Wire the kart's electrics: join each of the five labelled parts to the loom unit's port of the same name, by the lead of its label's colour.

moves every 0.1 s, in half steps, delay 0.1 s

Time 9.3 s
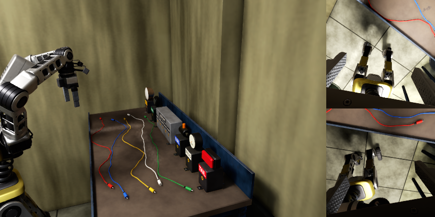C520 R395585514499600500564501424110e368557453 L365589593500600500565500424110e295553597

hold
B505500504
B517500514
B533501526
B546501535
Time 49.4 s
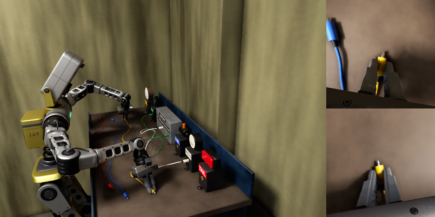C520 R484677471528591468425500434012e410622447 L419677692483591538591500541012e362605684

R500458517502496499500 L504484505499506503500
R500442528502492499500 L503476507498512505500
R500434548503484497500 L506470510497522508500
R501438566505480496500 L508466514496530512500
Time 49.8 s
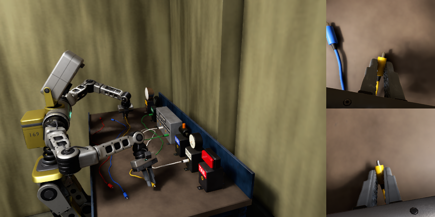C520 R485667476530591471428501430012e411620448 L420673693483591538594503535012e361603684

R501452582505478496500 L509466518497534514500
R500468591505476496500e531492522 L512468519499534513500
R500486595505476496500e531494524 L513472523499534513500
R501496599507476495500 L512474525500534515500
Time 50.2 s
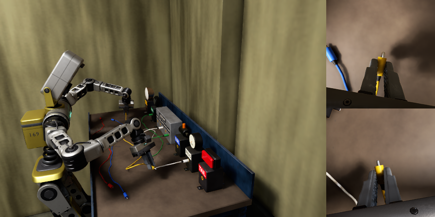C520 R484657494538590480442506419012e417619453 L423665697484590541599513510012e362601683

R500500601507476497500 L514478529502536514500
R497500600507476497500 L516480530502536514500
R499500600507476497500 L519484531502534514500
R499500600507478497500 L520488533503534514500e512492493
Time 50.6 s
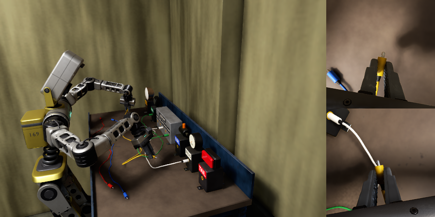C520 R484657516543590492458512410012e425620461 L426661703485588545596524484012e364600682

R499500600507478497500 L521492535505536513500e510492494
R497500600507476497500 L521494535505536513500
R497500600507476497500 L521496535505536513500e504510500
R497498600506476498500 L521498535507534512500e505516502
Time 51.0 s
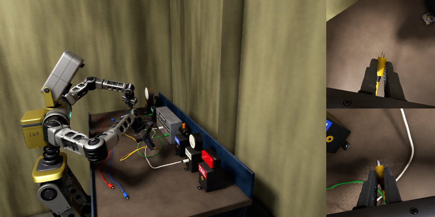C520 R483657538545589504474518405012e433621472 L430659711489585551585535461012e365600681

R497500600506476500500 L521502535509534511500
R497500598508476499500 L522502534509536511500
R495500599508476499500 L523502532509536511500
R495498599508476499500 L525504531511534511500
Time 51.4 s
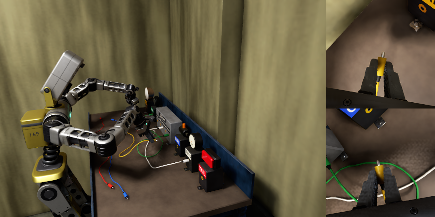C520 R483657560544588517492523403012e439622485 L435659719496581559569545443012e367601681

R495498601508476499500 L527508530510534509500
R497500600509476501500 L529510529510536509500
R499504600507476501500 L529512525512536508500
R502506596507478501500 L530516520514534507500
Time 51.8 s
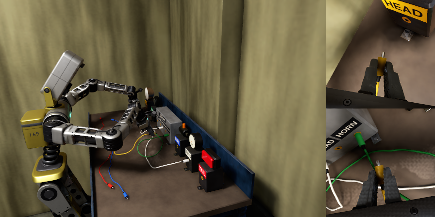C520 R482657582539587530509528405012e443623500 L441661725507576564548554431012e368603681

R511516586506478500500 L530518516513534506500
R518524572506478500500 L527518513511534506500
R524530549507482501500 L520516507510526504500
R528530526504488500500 L515514505507516501500
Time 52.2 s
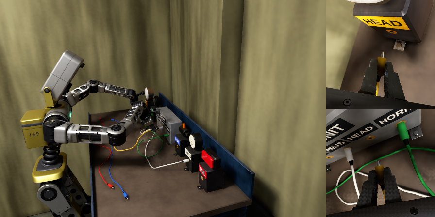C520 R484661600533586539525533409012e443626512 L447665729520571568527563427012e368605682

R523524510 L512508502503508501500
R514516503 L507504501
R505508502500500500500
hold
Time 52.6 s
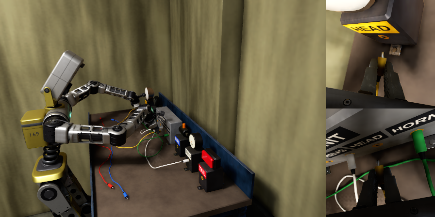C520 R489666603531585542528534410012e443627514 L449667729523569568522565427012e369606681

hold
hold
R517500500 L514496507
R532502500 L528494515
